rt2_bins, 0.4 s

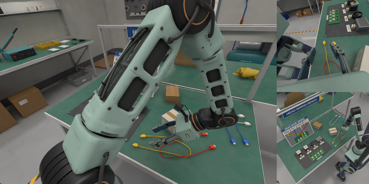R 339 -18 913, -21 75 -62, 96 27 0, 63. Base. Camera -6 -178 1408, 69 46 -56, 51 -86 -8

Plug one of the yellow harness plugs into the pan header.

0 124 136 105 135 129 118 189 128 128 128
